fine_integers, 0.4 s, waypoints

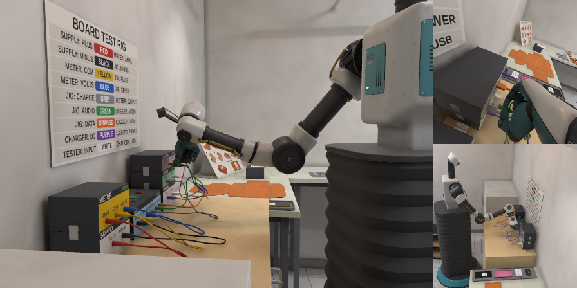R 536 -434 1018, 34 -7 -94, -23 -97 0, 0, tips 17 36 106, 19 54 108, 7 45 63, -10 42 56, -22 42 51. Base. Camera 501 801 1198, -8 -99 -8, -100 8 -1
53641,-43428,101814,30379,-3559,5390,0,1738,3588,10606,1875,5437,10801,682,4467,6341,-1003,4250,5609,-2231,4158,5146,0,0,0

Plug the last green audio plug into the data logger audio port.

54267,-43549,101911,30173,-3851,5618,0,1825,4029,10396,1964,4945,10509,682,4469,6356,-1069,4318,5627,-2195,4158,5167,-4,1,0
